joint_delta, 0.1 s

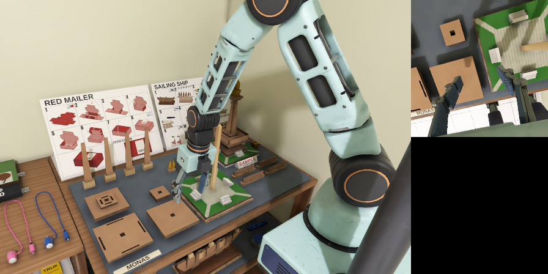R joints -38 31 -21 127 27 18 -6, 424 120 93, 14 0 -99, 0 -100 0, 81. Torso joints 424. Base. Camera -141 525 674, 69 -55 -48, -59 -81 8

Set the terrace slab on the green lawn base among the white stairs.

R419498513560529390555534 B500500500
